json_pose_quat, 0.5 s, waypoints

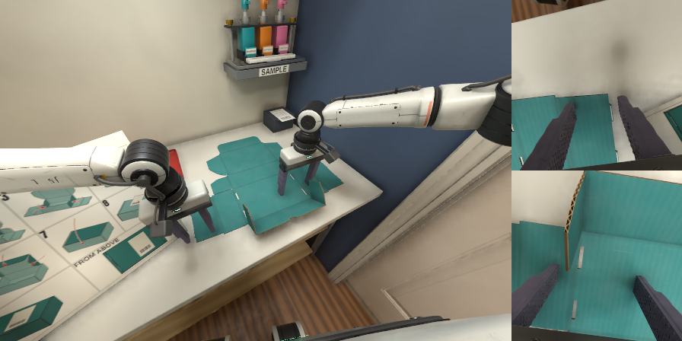R 507 -204 15, 1 0 -100, -26 97 0, 99. L 380 107 28, 3 -8 -100, -27 96 -9, 56. Base. Head -9 45. Camera 148 -12 467, 71 -11 -70, -15 -99 0
{"right": {"position": [0.507, -0.204, 0.015], "rotation": [0.004, -0.131, 0.991, 0.000], "gripper": 0.099}, "left": {"position": [0.380, 0.107, 0.028], "rotation": [0.008, -0.134, 0.990, -0.043], "gripper": 0.056}, "base": [0.000, 0.000, 0.000], "head": [-0.152, 0.779]}

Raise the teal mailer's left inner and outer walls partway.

{"right": {"position": [0.505, -0.204, 0.001], "rotation": [0.001, -0.131, 0.991, -0.001], "gripper": 0.100}, "left": {"position": [0.384, 0.103, 0.019], "rotation": [0.007, -0.134, 0.990, -0.042]}}
